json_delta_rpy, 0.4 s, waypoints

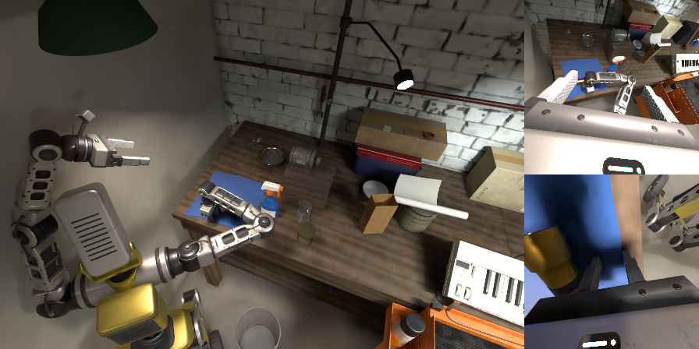R 299 -348 15, 0 0 -100, -74 67 0, 37. L 190 -170 575, 23 -81 -54, -93 -35 13, 110. Base. Camera -493 -307 1100, 65 -24 -72, -35 -94 -1

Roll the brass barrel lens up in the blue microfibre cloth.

{"right": {"position": {"x": 1.8, "y": -1.2, "z": -3.1}, "rotation": {"roll": 0.3, "pitch": 0.4, "yaw": 0.0}, "grip": 0.21}, "left": {"position": {"x": -0.2, "y": -0.2, "z": 0.1}}}
